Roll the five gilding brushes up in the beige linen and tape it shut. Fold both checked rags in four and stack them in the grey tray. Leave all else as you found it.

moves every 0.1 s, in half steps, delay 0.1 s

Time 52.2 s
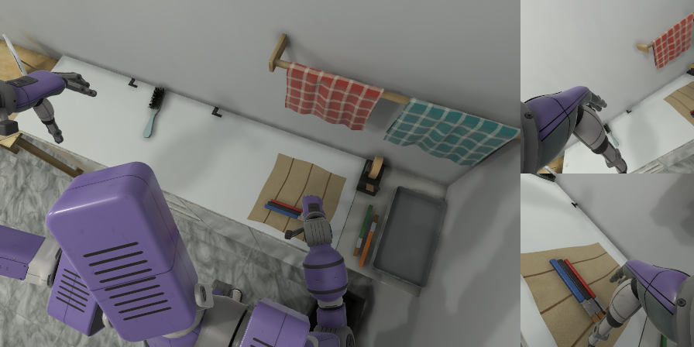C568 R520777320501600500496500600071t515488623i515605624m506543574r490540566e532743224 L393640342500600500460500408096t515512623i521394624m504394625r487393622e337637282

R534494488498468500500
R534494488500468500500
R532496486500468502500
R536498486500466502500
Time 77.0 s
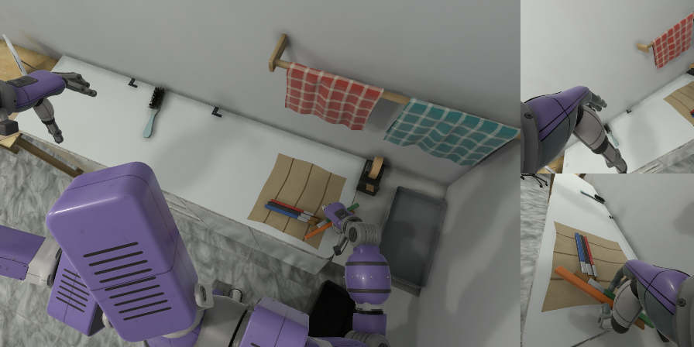C568 R535782315500600499459501591013t517527607i518566608m506545564r490542557e544734221 L393640342500600500460500408096t515512623i521394624m504394625r487393622e337637282

R458500513502528500500
R460502513502526500500
R458502513500526500500
R456502514500528500500
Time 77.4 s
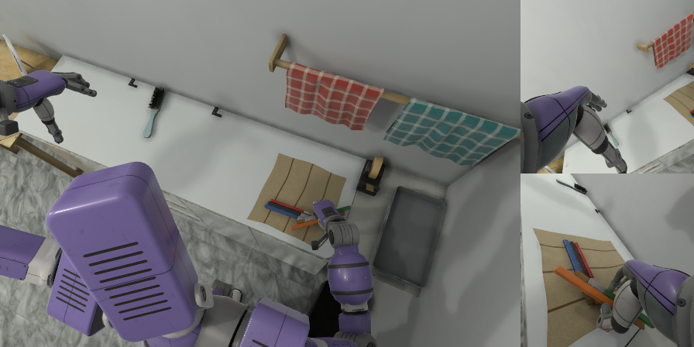C568 R526782318500600500479500598013t517527607i518566608m506545564r490542557e537740222 L393640342500600500460500408096t515512623i521394624m504394625r487393622e337637282

R456502514500526500500
R454502514500524500500
R456502514500526500500
R456502514500526500500
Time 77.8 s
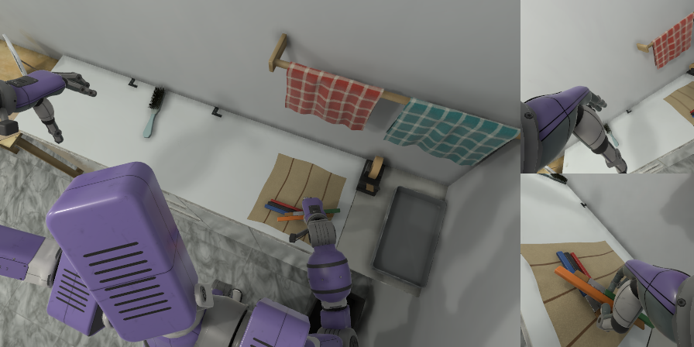C568 R517783321500600500496500600013t517527607i518566608m506545564r490542557e530745223 L393640342500600500460500408096t515512623i521394624m504394625r487393622e337637282

R458504513500528498500
R462504513500528498500
R467502510500526500500
R473502509500528500500
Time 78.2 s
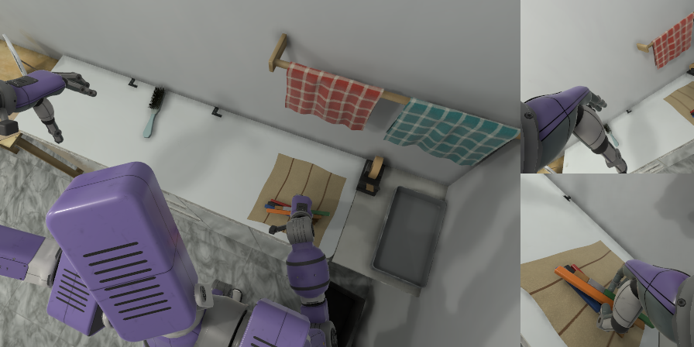C568 R508783324500600500517500598013t517527607i518566608m506545564r490542557e518751227 L393640342500600500460500408096t515512623i521394624m504394625r487393622e337637282

R481504507500528500500
R489508504500524500500
R494514501500516498500
R498520498500508498500
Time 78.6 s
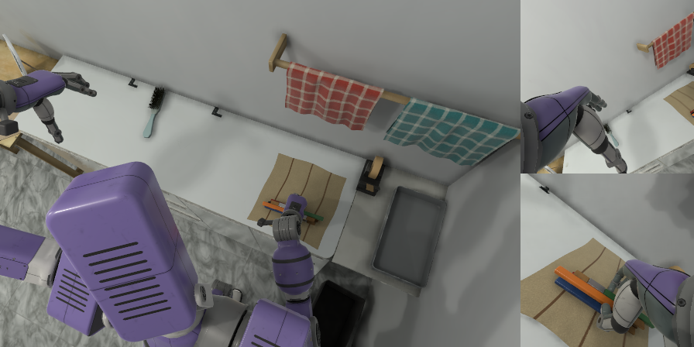C568 R505785325500600500537500593013t517527607i518566608m506545564r490542557e506754229 L393640342500600500460500408096t515512623i521394624m504394625r487393622e337637282

R500514500500504500500
hold
hold
hold
hold
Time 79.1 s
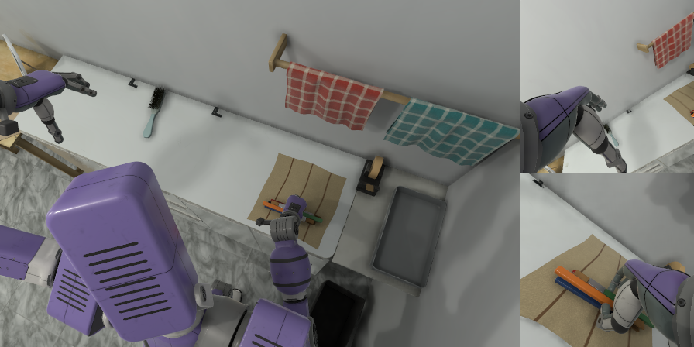C568 R505787325500600500539500592013t517527607i518566608m506545564r490542557e505754229 L393640342500600500460500408096t515512623i521394624m504394625r487393622e337637282

hold
R500502500
R500504500
R500506500
R500506500
R500508500
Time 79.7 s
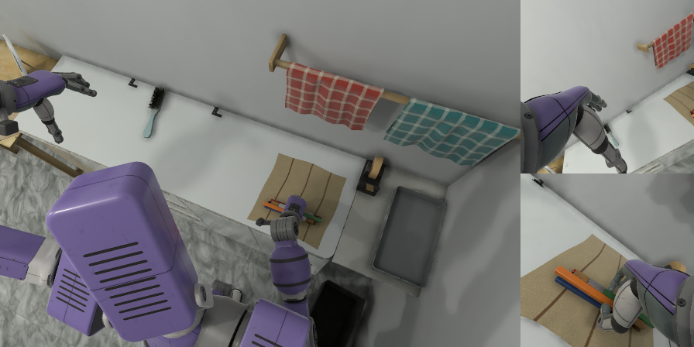C568 R505788325500600500539500592013t517527607i518566608m506545564r490542557e505754229 L393640342500600500460500408096t515512623i521394624m504394625r487393622e337637282

R500508500
R500506500
R500500500
hold
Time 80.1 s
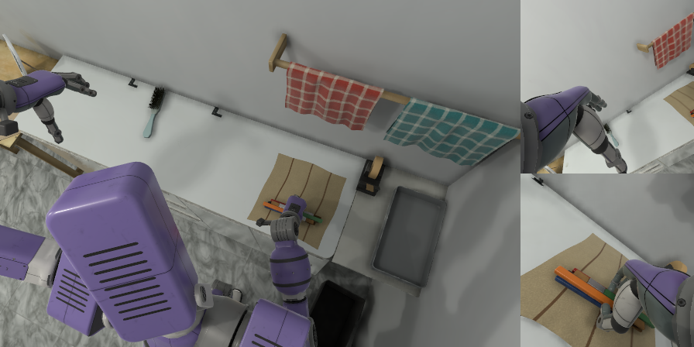C568 R505789325500600500539500592013t518527607i518565607m506545564r490542557e505754229 L393640342500600500460500408096t515512623i521394624m504394625r487393622e337637282

R500500500t499502499
hold
hold
hold
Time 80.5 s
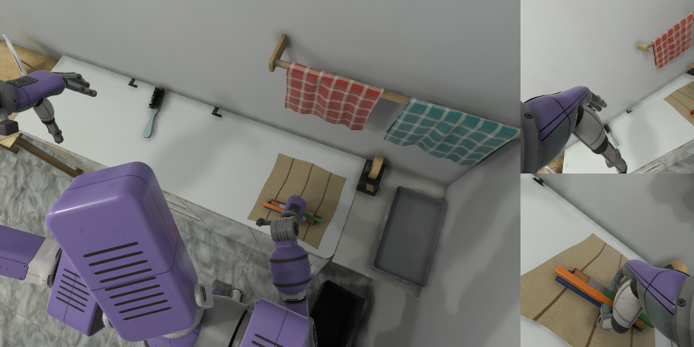C568 R505789325500600500539500592013t517527607i518566608m506545564r490542557e505754229 L393640342500600500460500408096t515512623i521394624m504394625r487393622e337637282

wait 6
Rt500501499i501497499
Rt500501500i500499500
Rt500499500i500501500
Rt500498500i500502500
R500500500t500497500i500502500
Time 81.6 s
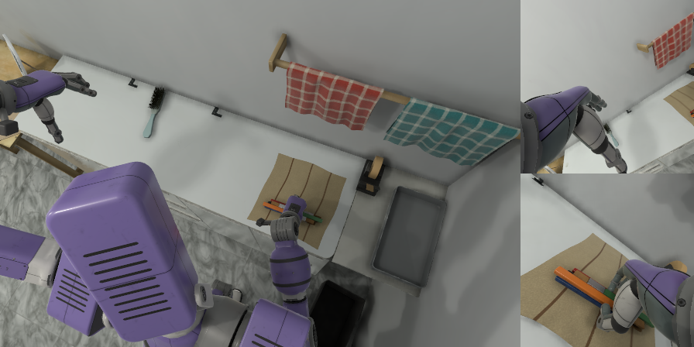C568 R505789325500600500539500592015t517526607i518567608m506545564r490542557e505754229 L393640342500600500460500408096t515512623i521394624m504394625r487393622e337637282

Rt499497500i499503500
Rt499493500i499509500m500499503r500499503
Ri498509500m500500506r500499505
Ri499508500m500500506r500498506
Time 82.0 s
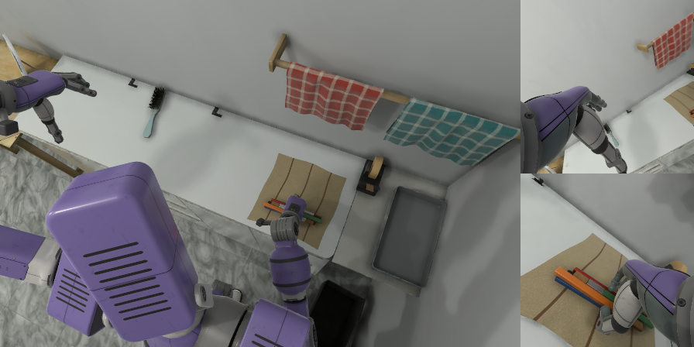C568 R505789325500600500539500592023t517520607i517572607m506544566r490542559e505754229 L393640342500600500460500408096t515512623i521394624m504394625r487393622e337637282

Rt500499500i499505500m500500506r500499505
hold
Rr500500502
Ri500500501m500500501
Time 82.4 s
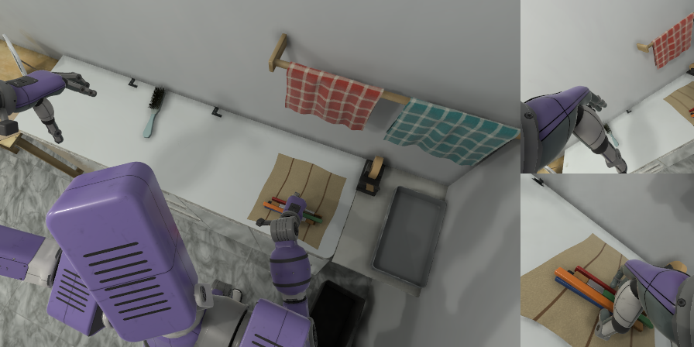C568 R505789325500600500539500592028t516518607i516579607m506544573r490540565e505754229 L393640342500600500460500408096t515512623i521394624m504394625r487393622e337637282

Ri500499501m500500501r500500501
hold
Ri500498501
hold
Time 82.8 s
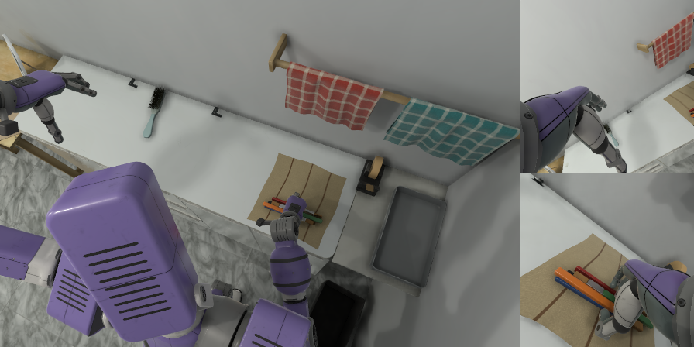C568 R505789325500600500539500592028t516518607i516578607m506544574r490540566e505754229 L393640342500600500460500408096t515512623i521394624m504394625r487393622e337637282

hold
hold
Ri500500501
R500500498
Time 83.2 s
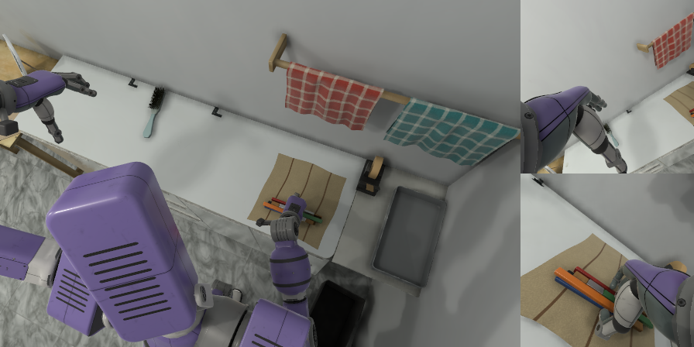C568 R505789325500600500539500592027t516518607i516576607m506544574r490540566e505754229 L393640342500600500460500408096t515512623i521394624m504394625r487393622e337637282

R500488498
R502476498500498500500
R507458491500494500500i500500499
R513448480500490500500
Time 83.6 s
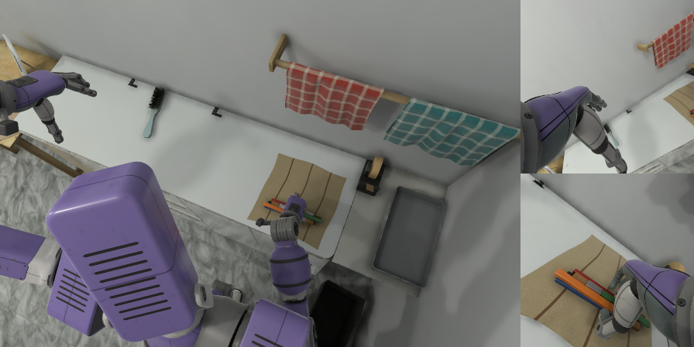C568 R505786324500600500538500592027t516518607i516576608m506544574r490540566e506754229 L393640342500600500460500408096t515512623i521394624m504394625r487393622e337637282

R520454466500488500500
R529468456500488500500
R528480461500490500500
R519488470498494500500
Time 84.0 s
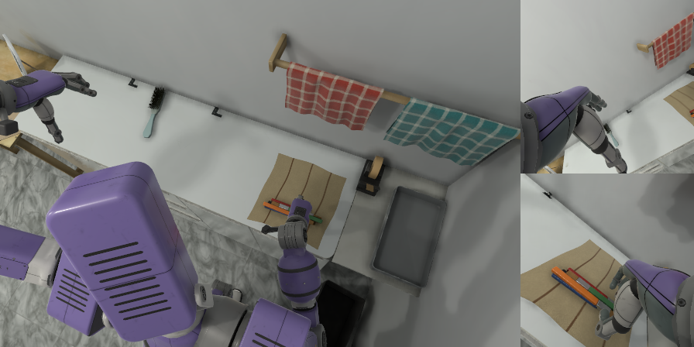C568 R509776318500600500530500595027t516518607i516576607m506544574r490540566e512752224 L393640342500600500460500408096t515512623i521394624m504394625r487393622e337637282

R509494484498496500500
hold
R502500500500500500500
hold
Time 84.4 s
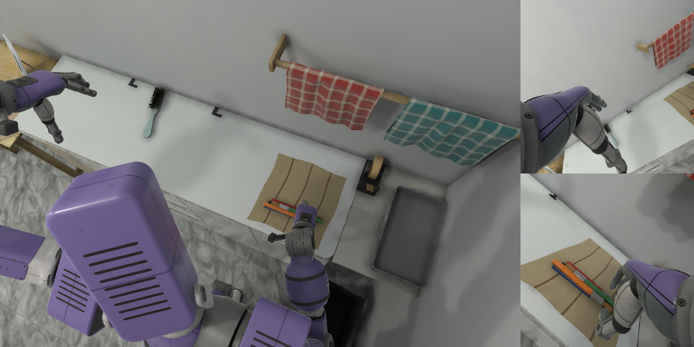C568 R512775313500600500527500596027t516518607i516576607m506544574r490540566e516751220 L393640342500600500460500408096t515512623i521394624m504394625r487393622e337637282

R500500500
Rt500499503i500502505m500500503r500500501
Rt502492512i500511514m499503520r500498512
Rt500482516i502522516m498524542r499509538
Rt497474512i504524510m498549545r497538552
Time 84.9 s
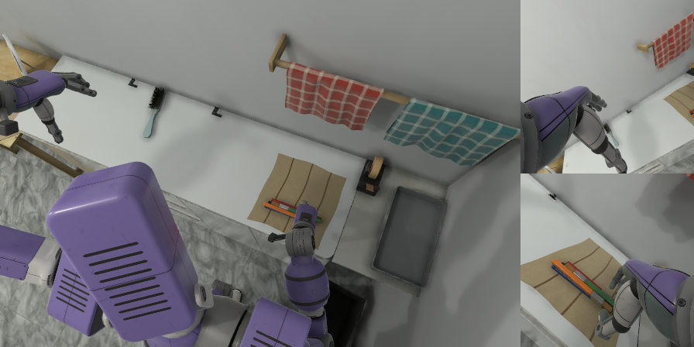C568 R512775313500600500527500596036t518513615i516584618m506544587r490538574e516751220 L393640342500600500460500408096t515512623i521394624m504394625r487393622e337637282

Rt498478505i505514504m499557529r498564540
Rt500489500m500535509r499556517
Rt500496499i502503500m500519500r500527501
Rm500507499r500511498
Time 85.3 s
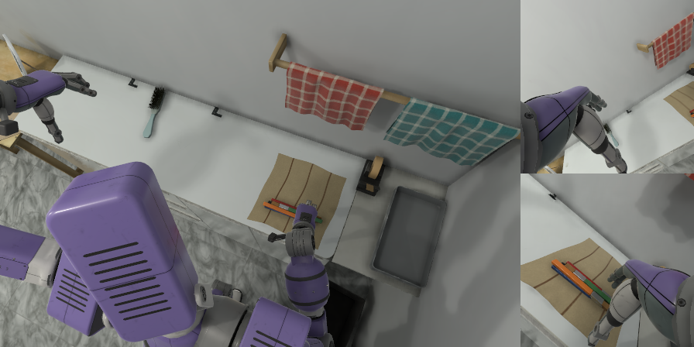C568 R512775313500600500527500596096t516489623i521603625m504601626r488601623e516751220 L393640342500600500460500408096t515512623i521394624m504394625r487393622e337637282

Ri500502499
L499508504498500502500
L495530515495500505500
L491564530490500510500
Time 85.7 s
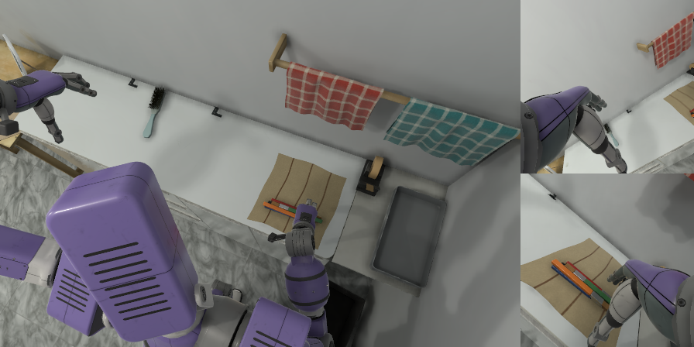C568 R512775313500600500527500596096t515488623i521602625m504606625r488607621e516751220 L392641343499600499460499408096t515512623i521394624m504394625r487393622e337638283

L485602541483500519500
L481640544476502526500
L478674538471508529500
L477704522467514532500e491570554
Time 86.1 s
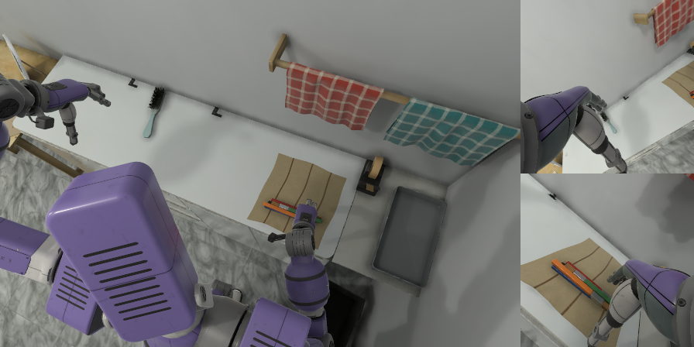C568 R512775313500600500527500596096t515488623i521602625m504606625r488607621e516751220 L388667351483597484461479410096t515512623i521394624m504394625r487393622e335646292

L483704505472518527500e488586549
L496688499480518516500e491600544
L515670493489518506500e492614534
L532664484492520501500
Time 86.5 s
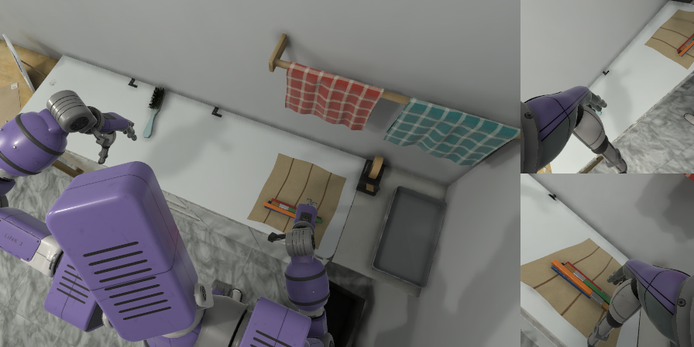C568 R512774314500600500527500596096t515488623i521602625m504606625r488607621e516751220 L385705352466589470456457421096t515512623i521394624m504394625r487393622e334661300

L550656471495524497500e510620521
R500500500 L570650457497526494500e517624513
L587638442498530490500e528626507
L604618431502530486500
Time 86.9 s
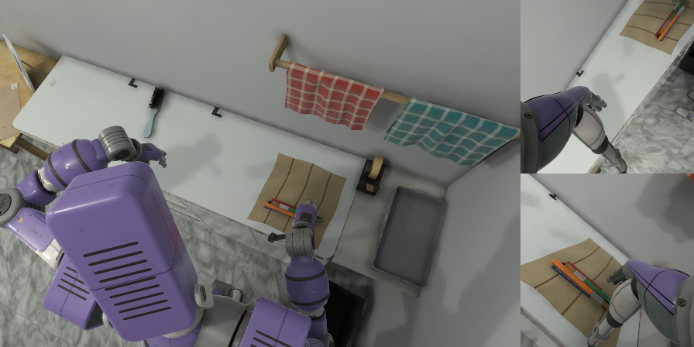C568 R512775313500600500527500596096t515488623i521602625m504606625r488607621e516751220 L395740345462588472443454432096t515512623i521394624m504394625r487393622e335689305

L611600428505526481500
L609568449511510480500
L607546471517494479500
L600524491521484478500
